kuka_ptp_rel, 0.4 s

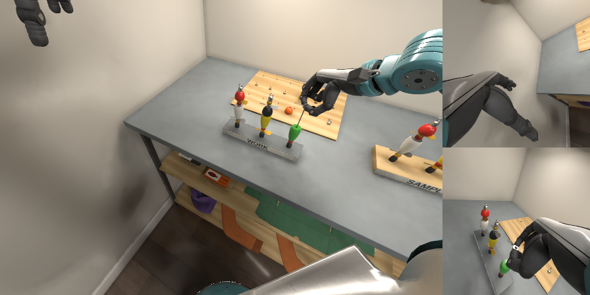R joints 88 96 -76 132 70 -51 65, 445 -348 1021, 14 35 -93, 97 -25 5, 2, tips 18 34 106, 18 56 108, 6 45 63. L joints 118 19 -63 94 70 -115 58, 500 92 1245, 3 14 -99, -100 6 -2, 96, tips 15 12 123, 21 -106 124, 4 -106 125. Torso joints 277. Base. Head -19 50. Camera 153 -25 1327, 60 -21 -77, -33 -95 0

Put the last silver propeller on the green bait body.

R: PTP_REL {A1 -1.96, A2 -0.05, A3 -1.86, A4 0.03, A5 -3.41, A6 2.69, A7 1.58}
R: GRIP(0.0)
